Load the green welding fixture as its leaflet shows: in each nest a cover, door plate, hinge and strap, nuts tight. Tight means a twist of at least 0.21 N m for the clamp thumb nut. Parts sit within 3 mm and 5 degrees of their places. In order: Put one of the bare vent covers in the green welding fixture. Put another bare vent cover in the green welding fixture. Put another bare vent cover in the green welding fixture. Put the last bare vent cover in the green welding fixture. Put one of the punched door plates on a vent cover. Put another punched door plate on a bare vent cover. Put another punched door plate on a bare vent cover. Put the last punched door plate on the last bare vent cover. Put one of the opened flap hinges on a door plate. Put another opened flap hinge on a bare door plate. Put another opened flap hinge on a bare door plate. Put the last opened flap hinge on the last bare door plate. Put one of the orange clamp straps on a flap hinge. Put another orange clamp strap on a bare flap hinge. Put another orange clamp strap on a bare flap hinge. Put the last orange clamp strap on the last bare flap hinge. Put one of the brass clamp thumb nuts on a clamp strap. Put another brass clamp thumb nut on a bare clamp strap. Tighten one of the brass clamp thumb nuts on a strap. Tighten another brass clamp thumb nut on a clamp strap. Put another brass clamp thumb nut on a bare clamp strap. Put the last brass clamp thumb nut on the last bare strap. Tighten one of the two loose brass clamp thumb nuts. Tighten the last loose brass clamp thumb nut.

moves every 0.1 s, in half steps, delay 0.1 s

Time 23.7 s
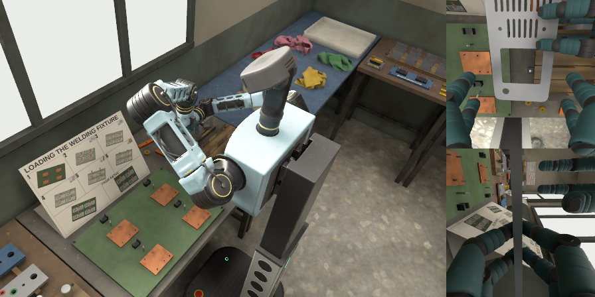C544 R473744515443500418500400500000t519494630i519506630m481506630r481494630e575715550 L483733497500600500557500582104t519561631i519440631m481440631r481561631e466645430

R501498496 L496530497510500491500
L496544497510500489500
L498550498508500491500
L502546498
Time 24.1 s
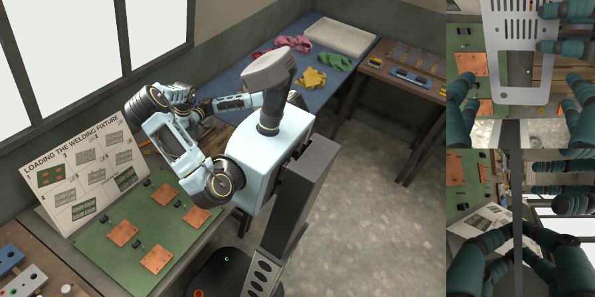C544 R473744515443500418500400500000t519494630i519506630m481506630r481494630e575715550 L483736498503600503557496582104t519561631i519440631m481440631r481561631e464647430

L504538499
L504524499
hold
L501506496502500500500
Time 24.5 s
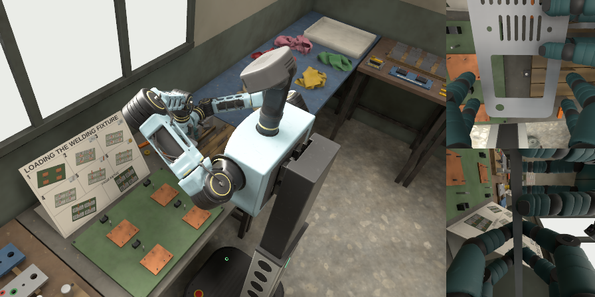C544 R473744515443500418500400500000t519494630i519506630m481506630r481494630e575715550 L483742498505600505557493582104t519561631i519440631m481440631r481561631e462650431

hold
hold
hold
L500498498t500494500i500506500m500506500r500495500
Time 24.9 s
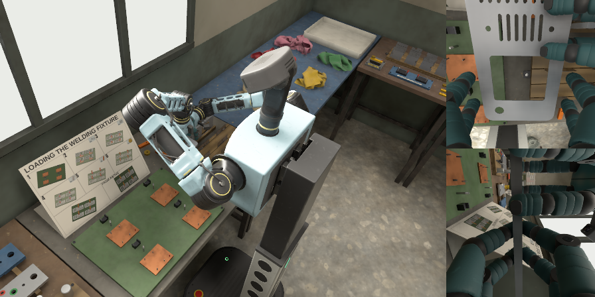C544 R473744515443500418500400500000t519494630i519506630m481506630r481494630e575715550 L483743498505600505557493582104t519561631i519440631m481440631r481561631e462650431

Lt500488500i500512500m500512500r500489500
Lt500489500r500489500
Lt500498500i500505501m500505501r500495501
Lt500493501i500515502m500515502r500487502
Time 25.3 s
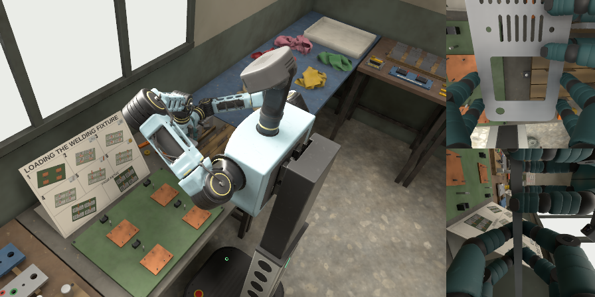C544 R473744515443500418500400500000t519494630i519506630m481506630r481494630e575715550 L483743498505600505557493582087t519552631i519448632m481449632r481552632e462650431

Lt500483502i500530501m500529501r500473501
Lt500478500i500536498m500536498r500465498
Lt500478500r500466498
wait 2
Rt500506497i500489494m500488494r500511494
Rt500501500i500501500m500499500r500499500
Rt500498500i500502500m500502500r500498500
Rt500496500i500504500m500504500r500496500
Rt500492500i500508500m500509500r500492500
R501500496t500491500i500508500r500492500
